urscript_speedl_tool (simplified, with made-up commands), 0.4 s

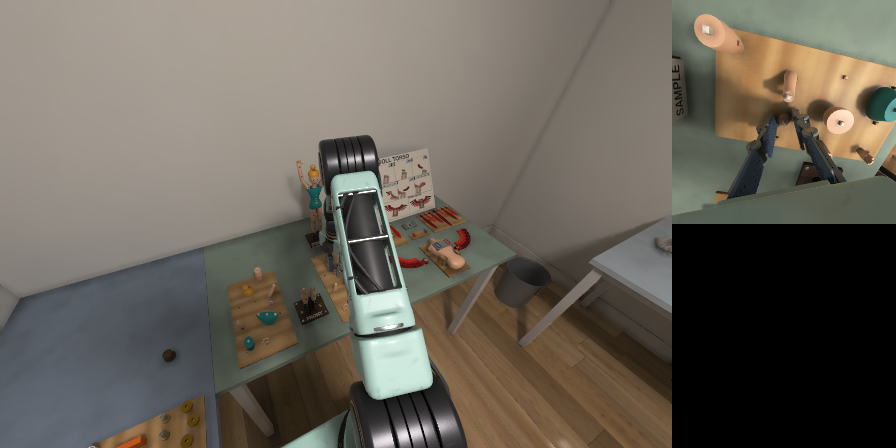R -4 736 610, -1 100 -1, 79 0 -62, 29. Base. Camera 766, 0 64 77, 100 0 0

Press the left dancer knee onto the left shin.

speedl(in_tool([0.000, -0.001, 0.001, -0.02, 0.01, 0.00]), a=5)
rq_move(255)
set_base([0.000, 0.000, 0.000])
